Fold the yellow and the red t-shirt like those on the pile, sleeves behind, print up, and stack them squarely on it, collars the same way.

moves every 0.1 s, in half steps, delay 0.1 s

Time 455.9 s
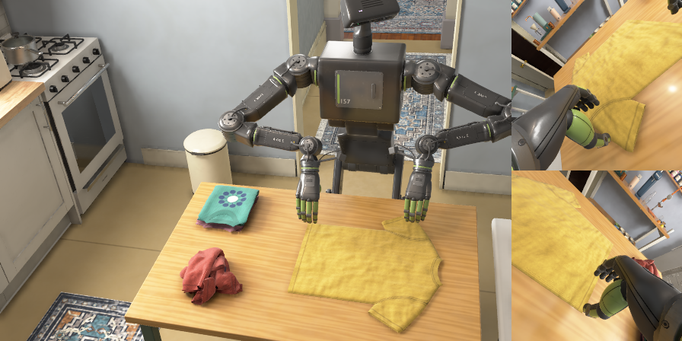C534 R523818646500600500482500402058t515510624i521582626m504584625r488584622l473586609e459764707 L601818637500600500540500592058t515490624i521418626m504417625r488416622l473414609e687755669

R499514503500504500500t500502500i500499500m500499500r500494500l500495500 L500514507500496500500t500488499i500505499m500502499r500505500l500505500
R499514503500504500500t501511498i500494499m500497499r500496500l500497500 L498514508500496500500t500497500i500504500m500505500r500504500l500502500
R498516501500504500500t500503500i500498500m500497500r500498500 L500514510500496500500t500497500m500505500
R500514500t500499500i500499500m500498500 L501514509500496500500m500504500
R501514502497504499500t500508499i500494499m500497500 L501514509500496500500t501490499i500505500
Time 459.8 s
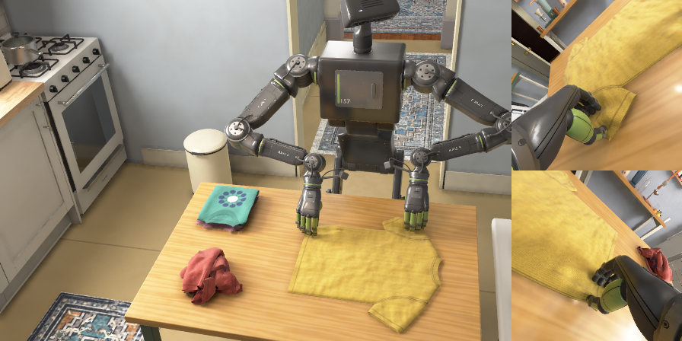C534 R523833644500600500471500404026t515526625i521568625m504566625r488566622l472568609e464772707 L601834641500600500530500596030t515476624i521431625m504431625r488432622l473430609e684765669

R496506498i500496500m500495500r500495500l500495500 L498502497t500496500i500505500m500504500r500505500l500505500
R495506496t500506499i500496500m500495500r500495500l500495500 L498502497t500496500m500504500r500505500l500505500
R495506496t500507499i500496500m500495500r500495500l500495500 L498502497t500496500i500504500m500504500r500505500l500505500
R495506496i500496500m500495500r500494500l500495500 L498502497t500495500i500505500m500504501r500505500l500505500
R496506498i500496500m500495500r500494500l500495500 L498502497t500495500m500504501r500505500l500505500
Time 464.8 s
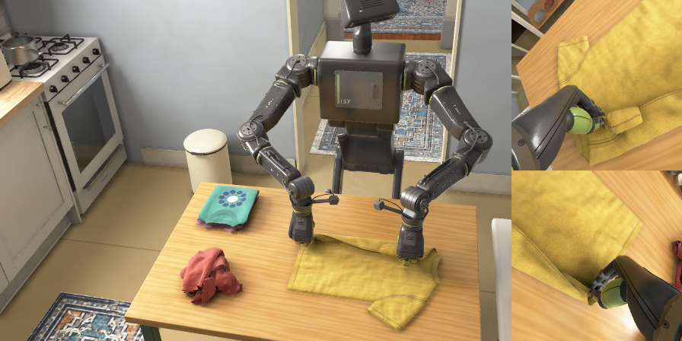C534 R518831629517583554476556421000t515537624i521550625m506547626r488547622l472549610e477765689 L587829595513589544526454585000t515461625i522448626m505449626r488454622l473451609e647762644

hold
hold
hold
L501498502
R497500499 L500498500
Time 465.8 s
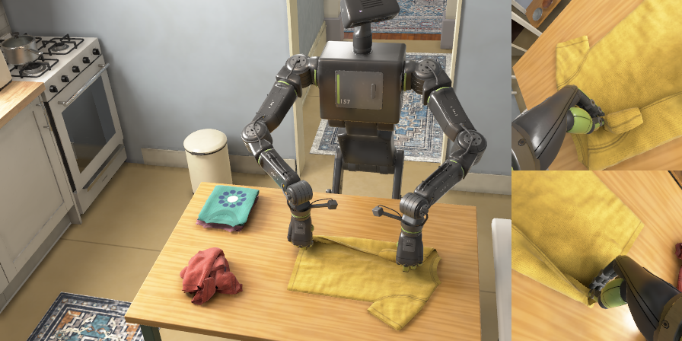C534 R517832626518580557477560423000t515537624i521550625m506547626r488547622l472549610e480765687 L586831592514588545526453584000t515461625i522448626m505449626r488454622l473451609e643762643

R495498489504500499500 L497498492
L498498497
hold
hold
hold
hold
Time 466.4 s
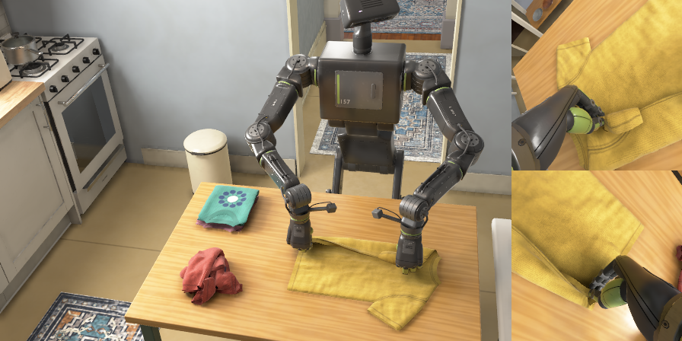C534 R517831624518579559477562425000t515537624i521550625m506547626r488547622l472549610e483764685 L586831591514588545526453584000t515461625i522448626m505449626r488454622l473451609e641762642

R499496503498500501500t503526489i499487494m499493496r500502500l499502500 L499496503t504470486i497516493m500506496r500497500l499498500
R500494500t501510496i500503500m498506499r500507500l498510501 Lt502489494i499500499m499495498r499490501l497489501
R500492500497500499500t500491500i499516500m498515500r499517500l498518501 L498494501t500511499i498484501m499488500r499482501l498481501
R498494501497500499500t499483501i498520500m499526502r500519500l500521500 L500494500t500519500i497481501m500485500r500481500l500481500
R498494501t500479501i498518499m500519500l502514499 L499496498t501523501i497479500m500487500r501488499
R500494500498500501500t500488501i500510500r501509500l502508499 L499496498t500513500i498490498m500489500r501492499l501493499
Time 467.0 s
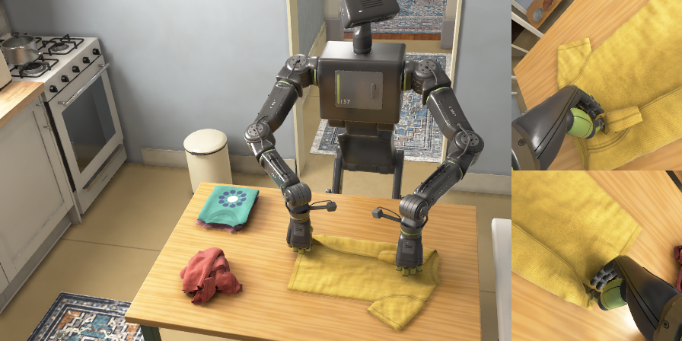C534 R516831624518580558477560424015t515533624i521563626m504562626r487562622l470566610e482764685 L586830590514588545526453584014t515466624i522437627m504438625r487437623l471435610e641762642

R500496500497500502500t500496500m500505499r500506500l501504499 L497496499t500504500i499497499m500494500r500494499l501495499
R500498500496500501500i500501500m500504500 L499496498
R500498500489500502500t500501500e489494505 L498496497494500502500
R499498498483500504500 L498496497488500503500
R496496498480500506500m500502501 L499498498486500505500
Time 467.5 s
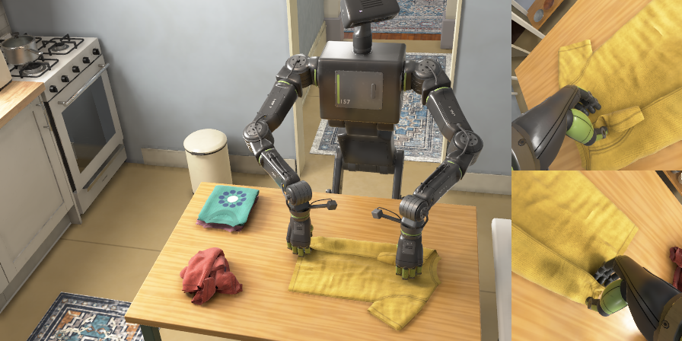C534 R516830623517583554476556421036t515521624i521572625m504572625r487572622l472574609e481763686 L585830589513589543526455585036t515479624i521428626m504428625r487428621l472426609e640762642

R498496497480500506500m500500501 L499498496486500505500
R497498495477500506500m500499500 L497498492486500505500
R498498494477500506500m500498500 L496496491486500505500
R497498492480500506500 L495496489486500505500
R496498491480500506500 L494496487486500505500
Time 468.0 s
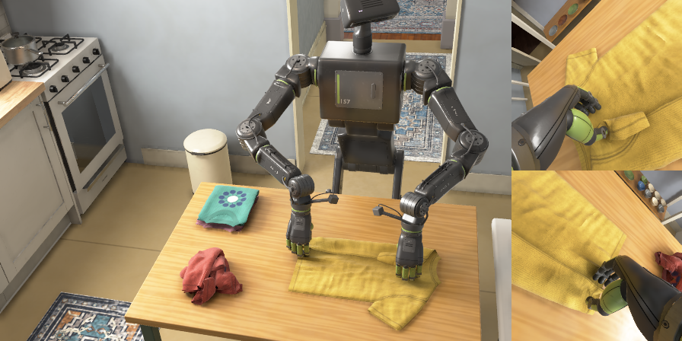C534 R515830620511593536473538411036t515522624i521572625m504573625r487572622l472575609e475763690 L584830586509595531528467590035t515479624i521428626m504428625r487427621l472426609e645763644

R495500489480500506500 L495498486485498503500e502496499
R497500488480500506500 L497498488487500502500
L497496492492500503500
R498498501496500501500
L501498502
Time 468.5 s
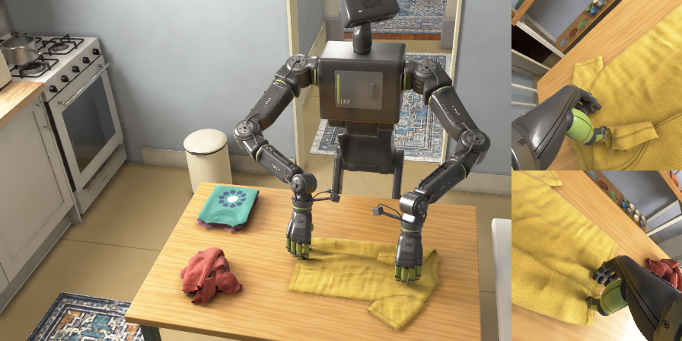C534 R514831617506598520471521407035t515522624i521572625m504572625r487572622l472575609e473764692 L583830582506598520529479593035t515479624i521428626m504428625r487427621l472426609e646763644

hold
R500496500 L501496502498502501500
R498486494494500502500 L497484495494508502500
R499476488489500502500 L491474487491514504500
R498472487488500503500 L490468482489518505500
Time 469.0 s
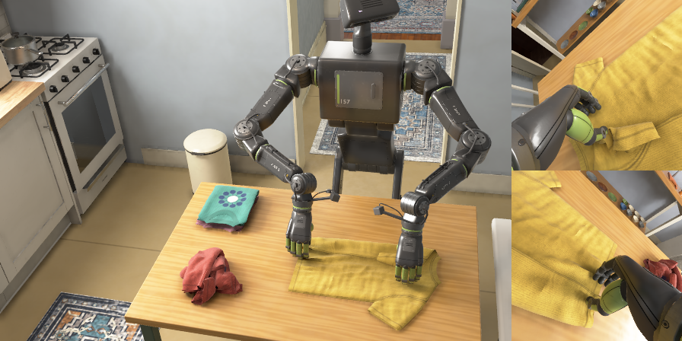C534 R514830616506598518471519406035t515522624i521572625m504572625r487572622l472575609e472764692 L583829581506598518531481593035t515479624i521428626m504428625r487427621l472426609e647762644

R498472487489500505500 L492470484488518503500
R498470487488500503500 L492468484488518503500
R499472488489500502500e498488497 L493470486489516505500
R498482494494500502500e499488496 L496480491493510505500
hold
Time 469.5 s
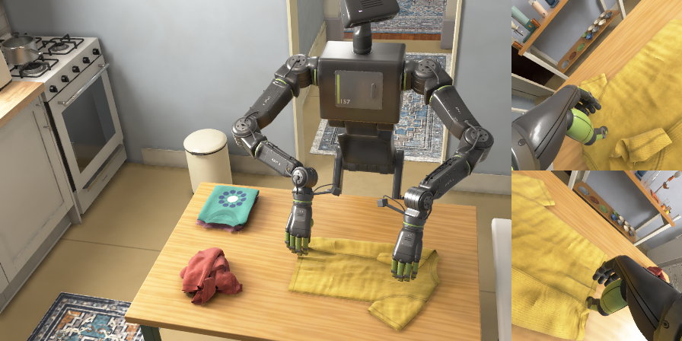C534 R514823611503600508471508405035t515522624i521572625m504572625r487572622l472575609e471762692 L580821576504600507547492588035t515479624i521428626m504428625r487427621l472426609e648760644

hold
hold
hold
B501500500
B507500500
B519500500
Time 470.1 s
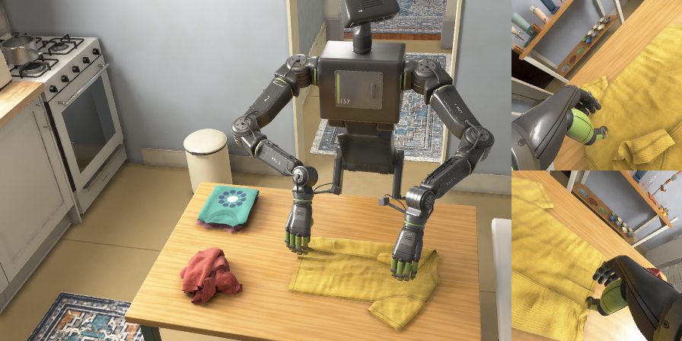C534 R513822611502600507471507405035t515522624i521572625m504572625r487572622l472575609e471761692 L580820575503600506549493587035t515479624i521428626m504428625r487427621l472426609e649760644

B530499500
B537499500
B537500500
B530500500
B517500500
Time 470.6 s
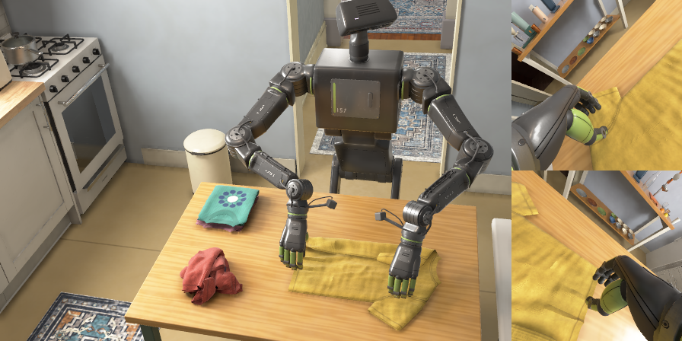C534 R508823593503600507471508405035t515522624i521572625m504572625r487572622l472575609e467761677 L574822557503600507549492587035t515479624i521428626m504428625r487427621l472426609e643760629

hold
hold
hold
hold
R497506492
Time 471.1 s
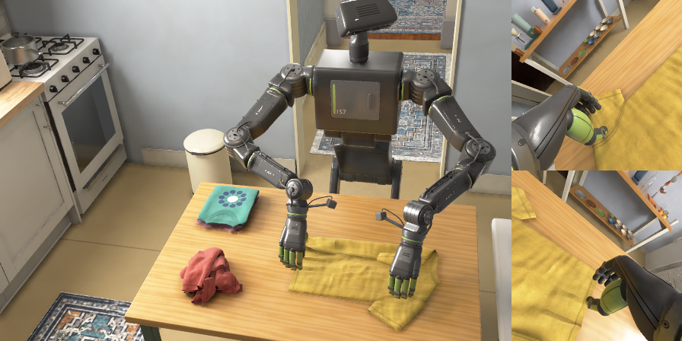C534 R508821593502600506471506405035t515522624i521572625m504572625r487572622l472575609e465761673 L575820557503600506549493587035t515479624i521428626m504428625r487427621l472426609e643760625

hold
hold
hold
hold
hold
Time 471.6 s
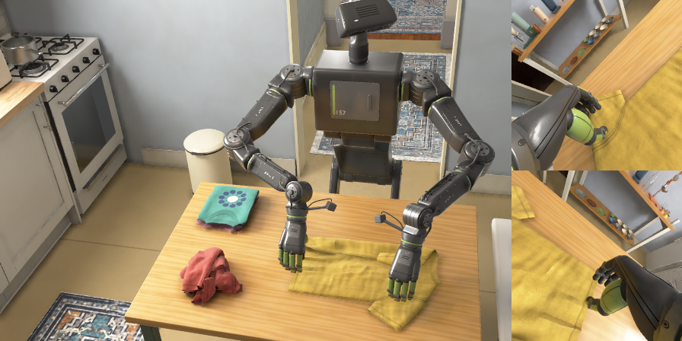C534 R508822592502600507471507405035t515522624i521572625m504572625r487572622l472575609e465761673 L574821556503600507549493587035t515479624i521428626m504428625r487427621l472426609e643760625

R498500494498500501500 L495498493498506501500
R497500485 L493500486497512502500
R496502481496500501500 L491504480495518503500
R496502476491500501500 L491508477493524505500
R495506479492500503500 L490512478493526505500
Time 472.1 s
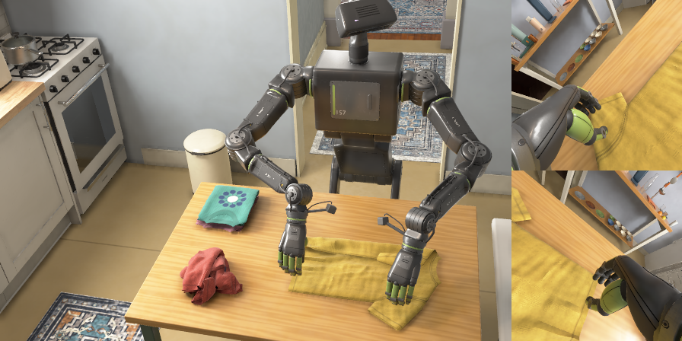C534 R507823588502600504471504404035t515522624i521572625m504572625r487572622l472575609e467761672 L573822552502600504558496581035t515479624i521428626m504428625r487427621l472426609e640761624

R496510483492500503500 L491514480493524505500
R498518489 L490522482495518503500
R495526493 L493526486496512501500
R496526498 L494524492497508499500
R500520500 L495518496500506500500
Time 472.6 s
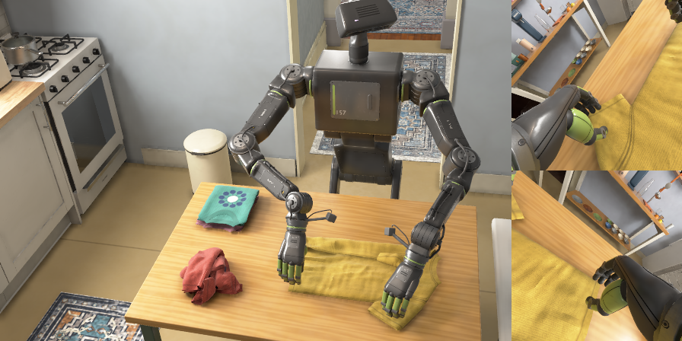C534 R506828584500600500471500404035t515522624i521572625m504572625r487572622l472575609e470764671 L570828547500600500572500570035t515479624i521428626m504428625r487427621l472426609e632764624

R501510502
L499500503
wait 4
L501496504
hold
L501496504
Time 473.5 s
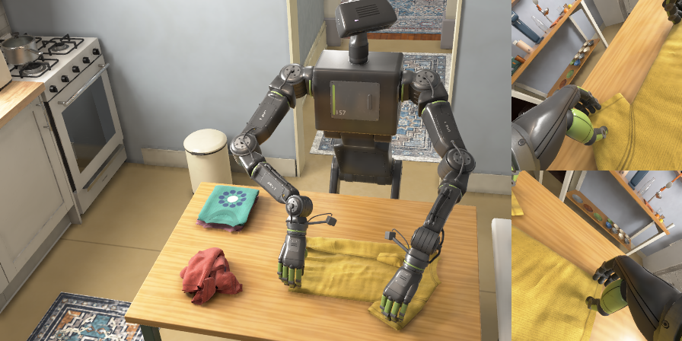C534 R506830583500600500471500404035t515522624i521572625m504572625r487572622l472575609e471766671 L570830546500600500573500568035t515479624i521428626m504428625r487427621l472426609e629765624

hold
hold
R499500503 L499500503
R499504503 L499504503
R499508503 L501506504
R499508503 L501506504
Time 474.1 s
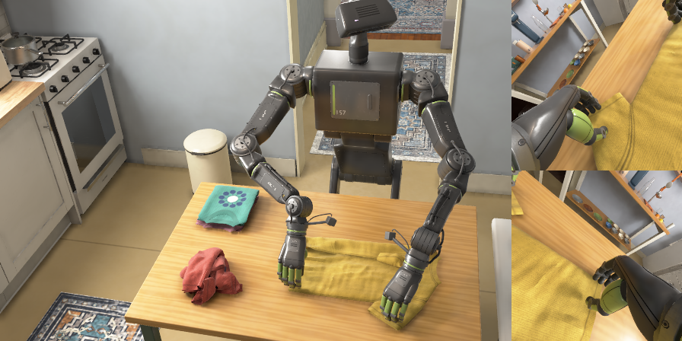C534 R506831584500600500471500404035t515522624i521572625m504572625r487572622l472575609e471766671 L570831546500600500573500568035t515479624i521428626m504428625r487427621l472426609e628766624

R499506503 L499506503
R501504502 L499506503
R501506502 L499504503
R499506503 L501504504
L501502504
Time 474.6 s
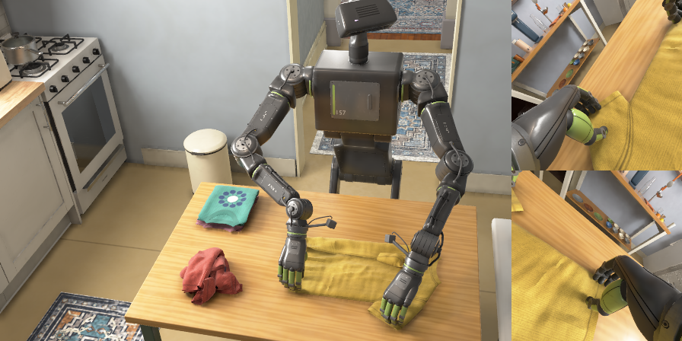C534 R506833583500600500471500404035t515522624i521572625m504572625r487572622l472575609e471767671 L570833546500600500573500568035t515479624i521428626m504428625r487427621l472426609e627767624

hold
hold
R500502507t500505500i500496500m500495500r500494500l500494500 L503500505t500494500i500506500m500505500r500504500l500506500
R502502511 L506500508
R502502511i500496500m500495500r500494500 L508500512i500506500r500504500
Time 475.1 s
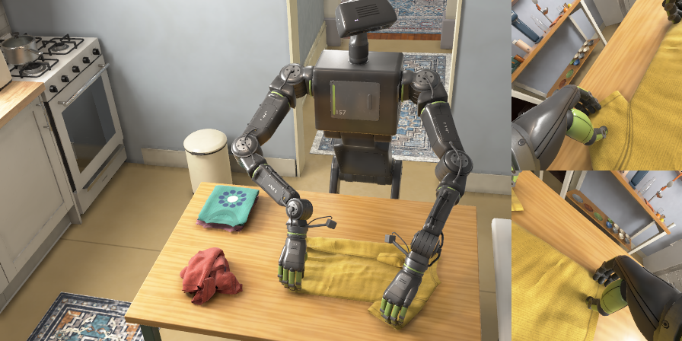C534 R506833584500600500471500404034t515523624i521571625m504571625r487571622l472573609e471767671 L570833546500600500573500568034t515478624i521429626m504429625r487428621l472427609e627767624

R501502512t500504500i500496500m500495500r500494500l500495500 L508500512t500495500i500507500m500505500r500504500l500505500
R502502513t500504500i500496500m500495500r500494500l500495500 L507500510t500496500i500506500r500504500l500505500
R502502513t500504500i500496500m500495500r500494500l500495500 L507500510t500496500i500507499m500505500r500504500l500505500
R503502512t500503500i500496500m500495500r500494500l501495500e497496499 L510500510t500496500i500507499m500505500r500504500l500505500
R503502512t500503500i500496500m500495500r500494500l501495500 L510500510t500496500i500506500r500504500l500505500
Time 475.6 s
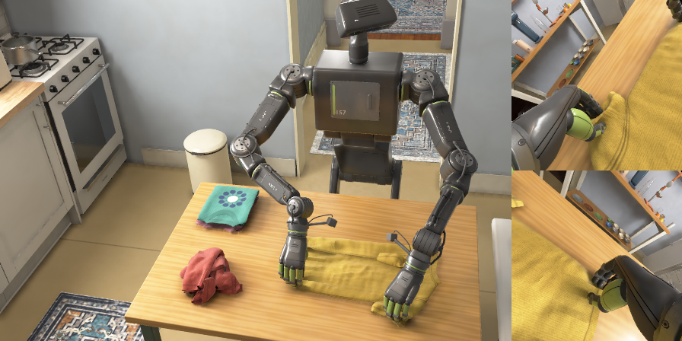C534 R507833586500600500471500404018t515531624i521565625m504563625r487561622l472564609e470768672 L571833548500600500573500568016t515469624i521439626m504436625r487435621l472436609e631767625

R503502512t500502500i500496500m500495500r500494500l500495500 L507500510t500496500i500505500m500504500r500504500l500505500
R502502513t500503500i500496500m500495500r500494499l500495500 L507500510t500496500i500505500m500504500r500504500l500505500
Ri500496500m500495500r500494499l500495500 Lt500496500i500506499m500504500r500504500l500505500
R500502507t500502501i500496500m500495500r500494500l500495500 Lt500496500i500506499m500504500r500504500l501505500
Rt499503501i500496500m500495500r500495500l500495500 L502500503t500495500i500506499m500505500r500504500l501505500
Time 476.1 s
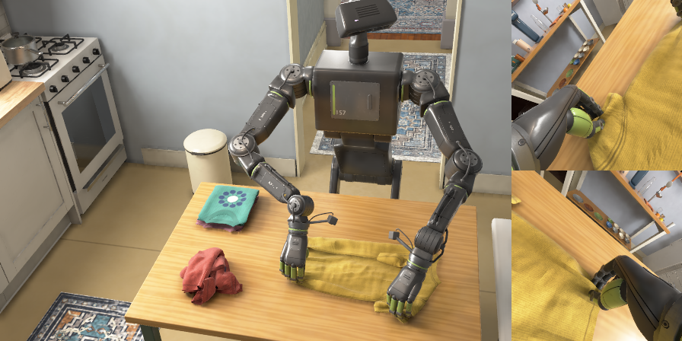C534 R507833588500600500471500404007t516536624i521559625m504555625r487552621l472557609e469767673 L573834550500600500573500568004t515464624i521446626m504443625r487441621l472444609e635768626

Rt500504500i500495500m500495500l500495500 Lt500494500i500506499m500505500r500504500l500505500
Rt500506500i500495500m500494500l500495500 Lt500493500m500506500r500504500l500504500
Rt500507500i500494500 Lt500494499i499503499m500506499r500504500
Rt500508499i500493499m500495499 Lt500497499m500506500r500505500
Rt500503499i500492498m500498499 Lt500489497i499507498m500502499r500506500
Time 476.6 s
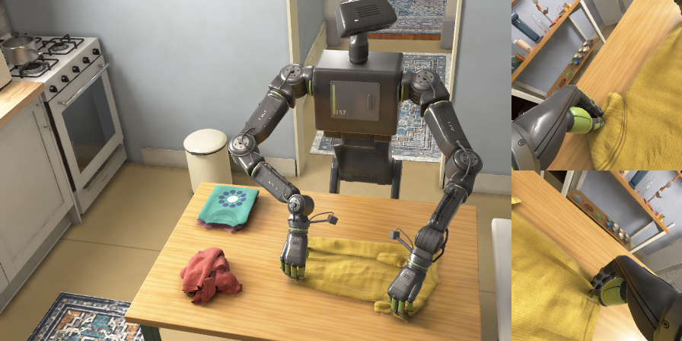C534 R507833588500600500471500404000t515537626i521555626m504550627r487547621l472549609e469767673 L573833550500600500573500568000t515462626i522448626m504448626r487447621l472451609e635768626

Rt501516495i500491497m501494497 Lt502478492i499513495m500505497
Rt502528489i499486494m501491495 Lt503467485i498518492m501507495
Rt503537483i498482492m501489494 Lt504465483i497519491m501509495
hold
Lt504466484
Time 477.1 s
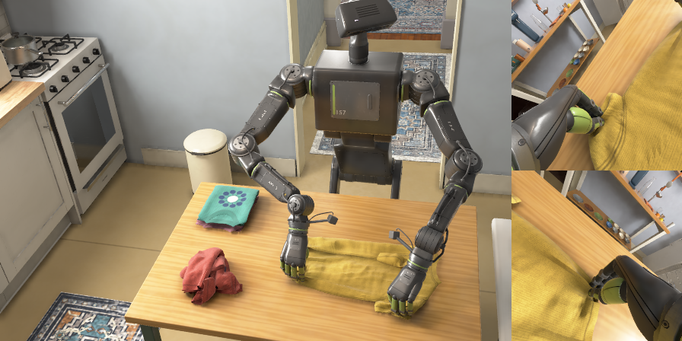C534 R507833588500600500471500404000t516539626i522552626m504549626r487547621l472549609e469767673 L573833550500600500573500568000t514460625i522448626m504449626r487453621l472451609e635768626

hold
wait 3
R499500503498500501500 L501490504497498499500
R501496504497500502500 L500478507497496499500e518484498
R500490507494500502500 L503462512497492502500
R500486507491500501500 L504452519495490503500
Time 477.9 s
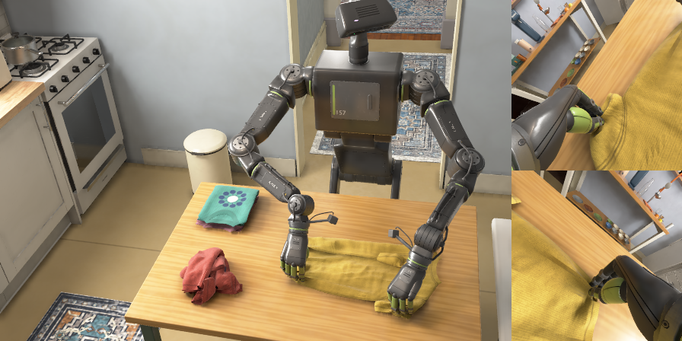C534 R507833588499600499471498404000t516540625i522553626m503548626r487547621l472549609e469767673 L573832550500600499572501569000t515460625i522448626m504449626r487453621l472451609e637766625

R500484507491500501500 L506452523496490501500
R501484509491500504500 L504458524496488501500
R502488506491500504500t503533484 L505466525494486502500
R503490508489500502500 L509470530493482505500
R501490509489500502500 L510474536493482505500
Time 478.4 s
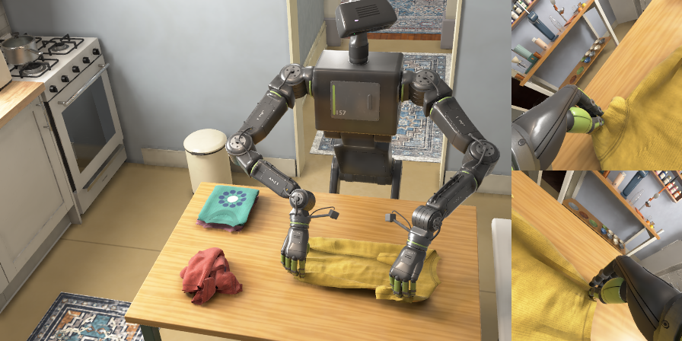C534 R508830589497599490471490405000t516540625i522553626m503548626r487547621l472549609e466768675 L575821555498600494564506577000t514460625i522448626m504449626r487453621l472451609e648762627

R502490511491500504500 L510474539493482505500
R502494513492500503500 L511474541493480505500
R502496513491500501500 L513478544493480505500
R503496512489500502500 L512482545493480505500
R503494512491500504500 L512488545493482505500
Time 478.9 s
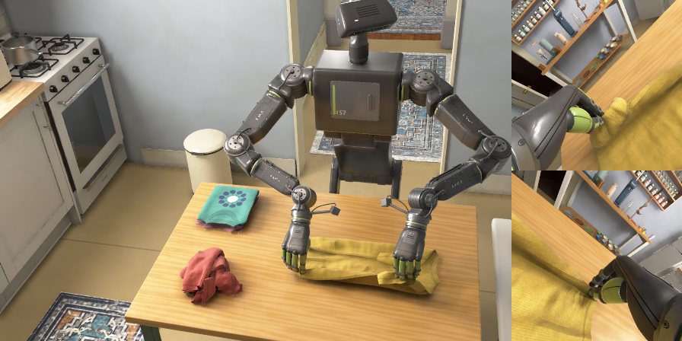C534 R508828591495598481471481406000t516540625i522553626m503548626r487547621l472549609e464769678 L578814565495599486548515586000t514460625i522448626m504449626r487453621l472451609e659763633

R502496513491500504500 L513492544492482506500
R502500513488500503500 L513496544492482506500
R502500513488500503500 L512500545492482506500
R505500514488500503500e498506508 L513506544493482507500e515512519
R505500514488500503500 L512508545493482507500
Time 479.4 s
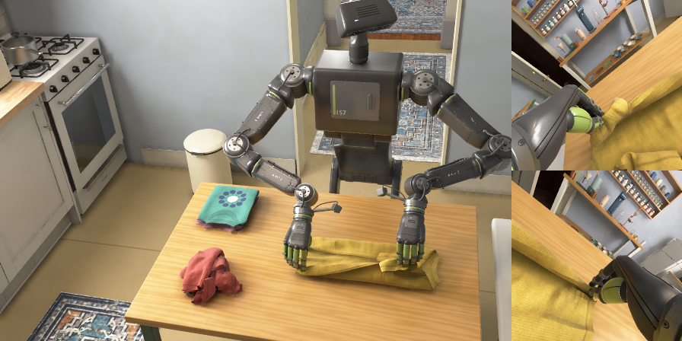C534 R509827594491595471472470409000t516540625i522553626m503548626r487547621l472549609e463772681 L582812577493597477531524592000t514459625i522448626m504449626r487453621l472451609e665767639

R505500514488500503500 L513510544492482506500
R503502515488500503500 L514512546490482507500
R501504516488500503500 L512514545491482508500
R503502515486500505500 L509516542491484508500
R503504515486500505500 L510516539491484508500
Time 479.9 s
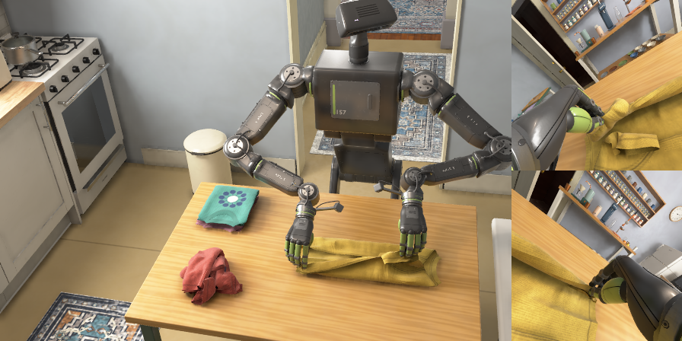C534 R510828598487590459474457413000t516540625i522553626m503548626r487547621l472549609e463776685 L585816590489594466511535593000t514459625i522448626m504449626r487453621l472451609e669773647

R503506515485500506500 L512522538491484508500
R503506515483500504500 L510526536491484508500
R504508517483500504500 L509532535490486510500e497526521
R504508517483500504500 L509534530490486510500
R505506514486500505500 L507530524493488507500
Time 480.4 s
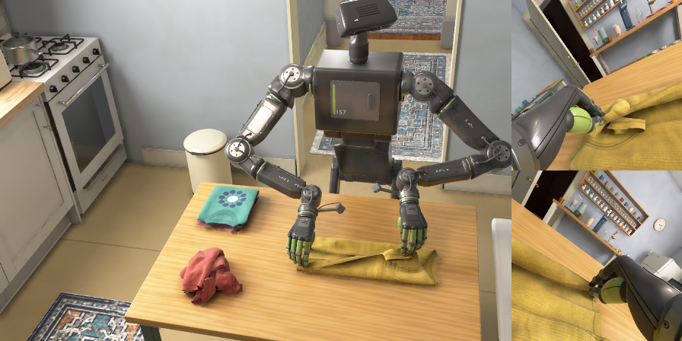C534 R511830600484584448476445420000t516541625i522553626m503548626r487547621l472549609e464780688 L588822598487589457495543590000t514459625i522449626m504449626r487453621l472451609e670779652

R502506511491500504500 L505522518495492506500
R502504506494500502500 L502512511497496502500
R499500503
hold
hold
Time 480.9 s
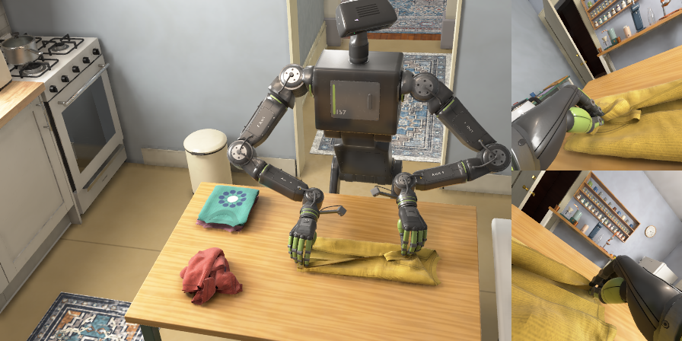C534 R512831602482579441477438425000t516541625i522553627m503548626r487547621l472549609e465783690 L589828602486587452488546588000t514459625i522449626m504448626r487453621l472451609e669784655

hold
hold
R497496495 L497492492503502498500
R495494489e499490488 L496488483507504495500
R495496486 L494490480508504494500
R497498488 L494494480508504497500
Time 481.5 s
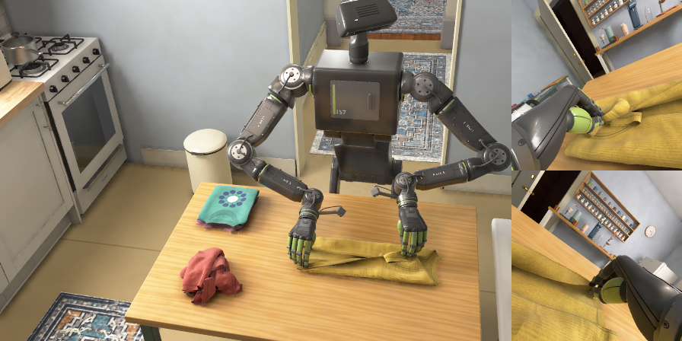C534 R511831600482579441477438425000t516541625i522553627m503548626r487547621l472549609e465782689 L588826599487589456491543590000t514459625i522449626m504449626r487453621l472451609e668782653

R496500491 L494502485
R495502493 L497508488
L497506495
hold
R500498500
